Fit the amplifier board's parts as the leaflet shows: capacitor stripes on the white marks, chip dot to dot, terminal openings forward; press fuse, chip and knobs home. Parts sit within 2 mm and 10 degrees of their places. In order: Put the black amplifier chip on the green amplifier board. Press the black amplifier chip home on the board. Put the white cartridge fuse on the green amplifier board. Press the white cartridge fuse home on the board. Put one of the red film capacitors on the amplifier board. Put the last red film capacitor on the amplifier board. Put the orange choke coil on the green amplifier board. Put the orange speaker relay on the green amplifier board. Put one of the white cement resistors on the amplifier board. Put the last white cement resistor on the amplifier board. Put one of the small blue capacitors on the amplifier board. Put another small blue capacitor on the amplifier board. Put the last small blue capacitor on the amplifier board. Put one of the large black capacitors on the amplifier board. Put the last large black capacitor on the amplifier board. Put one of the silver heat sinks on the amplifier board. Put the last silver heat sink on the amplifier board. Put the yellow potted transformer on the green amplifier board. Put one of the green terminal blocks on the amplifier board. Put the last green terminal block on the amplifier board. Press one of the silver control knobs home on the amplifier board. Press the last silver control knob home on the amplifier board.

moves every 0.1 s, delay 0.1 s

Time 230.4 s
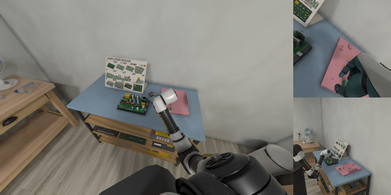C543 R536634374501600507523493597008t515530625i516563626m507544574r490540566l479539560e554629283 E474541

hold
hold
R508502503499499500500
R519506507498497500500
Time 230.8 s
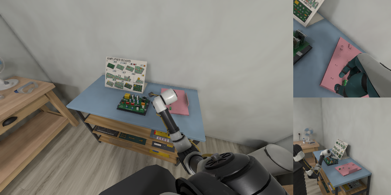C543 R536634374501600507523493597008t515530625i516563626m507544574r490540566l479539560e554629283 E474541

R534512512496495501500
R539516515496494501500
R534517513496495501500
R521515507
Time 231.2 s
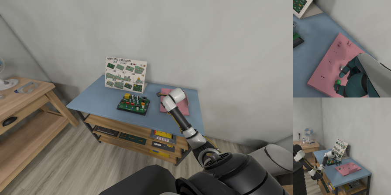C543 R548639379501600501517499599008t515530625i516563626m507544574r490540566l479539560e571622285 E474541

R508508502
hold
R499499500
hold
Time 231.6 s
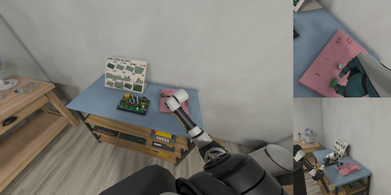C543 R552643380500600500515500599008t515530625i516563626m507544574r490540566l479539560e578619285 E474541

R499499500500499500500
R499498499
hold
hold
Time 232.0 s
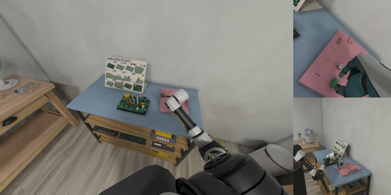C543 R552643380500600500514500599008t515530625i516563626m507544574r490540566l479539560e578619285 E474541

Rt500493500i499506500
hold
R499499499
hold
hold
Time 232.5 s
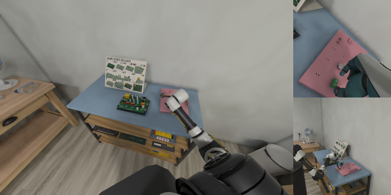C543 R552643380500600500514500599017t515524625i515569626m507544574r490540566l479539560e578619285 E474541

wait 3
R500501499
R500504499
R500508499
R499510499
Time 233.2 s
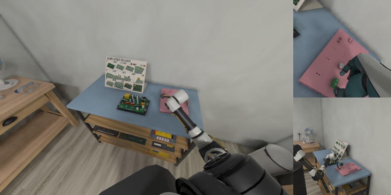C543 R552644380500600500514500599018t515524625i515569626m507544574r490540566l479539560e578619284 E474541

R499511499
R499510499
R500507499
hold
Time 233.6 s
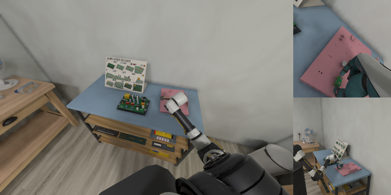C543 R552649380500600500514500599018t515524625i515569626m507544574r490540566l479539560e576621283 E474541

hold
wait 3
Rt500507500i500492500
hold
Rt500507499i501492499
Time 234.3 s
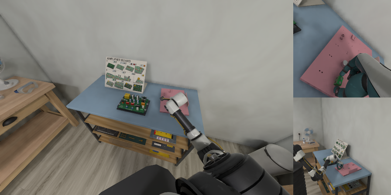C543 R552650380500600500514500599013t515527625i515565626m507544574r490540566l479539560e576621282 E474541

Rt500501499i501495499
Rt500505499i501492498r500500499
Rt501510498i502489497m500500497r500500497l500500498
Rt501514497i502487496l501500497
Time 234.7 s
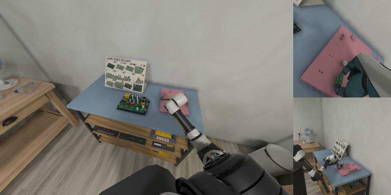C543 R552650380500600500514500599009t515528625i515561626m507544574r490540566l479539559e576621282 E474541

Rm500500497r500500497
R498493499i502487496m500500497r500500497l501501497
R498483499m500500497r500500497
R489473500500496500500m500500497r500500497l500500498
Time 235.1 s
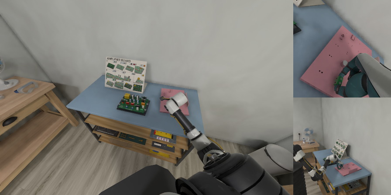C543 R552649380500600500514500599008t515529625i516561626m507544570r490540562l479540556e576621282 E474541

R476468500500489500500t502513496m500500497r500500497l500500498
R459470501500482500500
R446478502500477500500m500500497r500501497l500501498
R436487503500474500500
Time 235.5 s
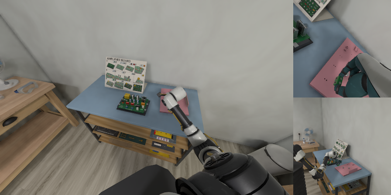C543 R541638381500600500498500600008t515529624i516561626m507544566r490540559l479540553e572621287 E474541

R431493503500471500500m500500497l500501498
R429496502500470500500
R427497502500470500500m500501498r499501499l500501499
R425498502500470500500
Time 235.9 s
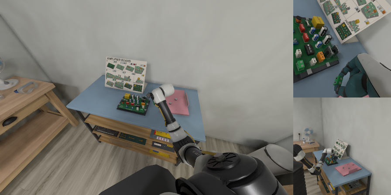C543 R515636382500600500461500592008t515529624i516561626m507544563r490541557l478541551e549624292 E474541

R425498502500469500500
R426498502500469501500r500502499
R427498502501470501500
R429499502501471501500
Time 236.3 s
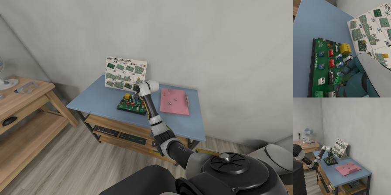C543 R486636383500600499427501568009t515529624i516561626m507545562r490543556l478542551e526620298 E474541

R433501502501472500500
R439505501500475500500
R445511501500477501500
R459515500500483501500
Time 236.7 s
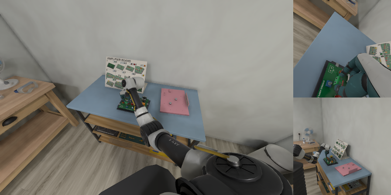C543 R461637384501600499407501538009t515529624i516561626m507545562r490543555l478542551e510608304 E474541

R475517500501491501500
R489515499501497500500
R496509499
hold
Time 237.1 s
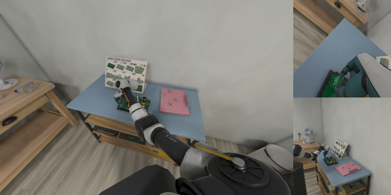C543 R451644384500600500403500526009t515529624i516561626m507545562r490543555l478542551e504601307 E474541

R500500499
hold
hold
R500498499
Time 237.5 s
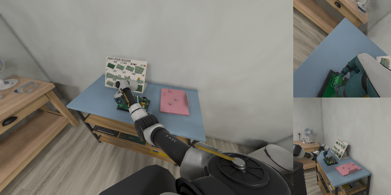C543 R451645384500600500403500526009t515529624i516561626m507545562r490543555l478542551e503600307 E474541

hold
R499499499500501500500
R499499499501502501500
R499500499501502501500
R500501499
R500502499
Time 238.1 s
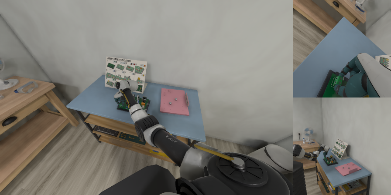C543 R451645385499600501404499528009t515529624i516561626m507545562r490543555l478542551e504601306 E474541

R500503499
R499503499
R499504498
Rt503513497
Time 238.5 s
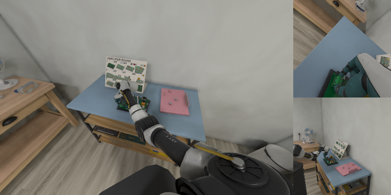C543 R451647385499600501404499528009t515529624i516561626m507545562r490543555l478542551e504601306 E474541

R500500498
hold
hold
Rt501506498i501494498
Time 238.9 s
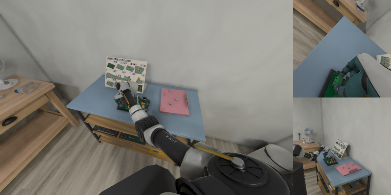C543 R451648385499600501404499528009t516529625i516561626m507545562r490543555l478542551e504602306 E474541

Rt499500500i500499500
Rt500498500i500502500
Rt500496500i500504500
Rt500494500i500508500m500500502r500499502l500499501
Rt499496500i499507500m500497504r500496503l501497503
Rt499499500i499503500m500499508r500499505l501498505
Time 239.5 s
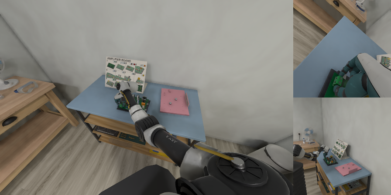C543 R451648385499600501404499528016t516525625i516566626m507545563r490543556l478542551e504602306 E474541

Rt499501500i499500499m500499507r500499504
Rm499500506r500500506l500500502
Rm499500504l500500502
R500492499r500500504
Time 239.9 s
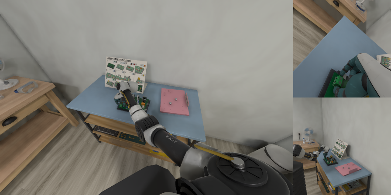C543 R451648385499600501404499528017t515524625i515569625m507543571r490541562l479539556e504602306 E474541

R502482499i500499500m500501502r500500502l500500502
R513474500
R529472501l500500502
R546477503
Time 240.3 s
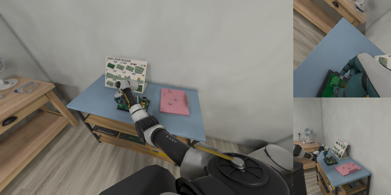C543 R453643385499600501404499528017t515524625i515569625m506543574r490540566l478539558e505602306 E474541

R557483505l501500501
R565490505499499499500
R569495506
R571497506
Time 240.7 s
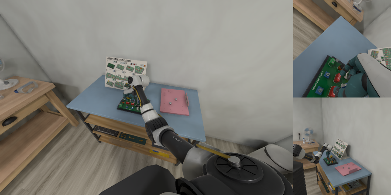C543 R473636387499600501404499528017t515524625i515569625m506544574r490540566l479539559e518607309 E474541

R572498506
R573498505500499500500
R573499505
R573499505
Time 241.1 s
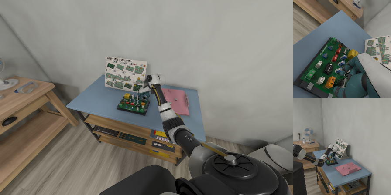C543 R501636390500600501404500527017t515524625i515569625m506544574r490540566l479539559e540610311 E474541

R571498506499499500500
R569499506
R566501506
R562505504
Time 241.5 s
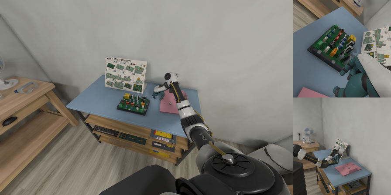C543 R528636392500600500403500525017t515524625i515569625m506544574r490540566l479539559e560605312 E474541

R555509503
R542513502
R527517501
R512514500
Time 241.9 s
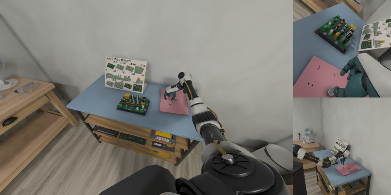C543 R550640394499600500403499525017t515524625i515569625m506544574r490540566l479539559e571598312 E474541

R504507499
R500500499501499499500
hold
hold
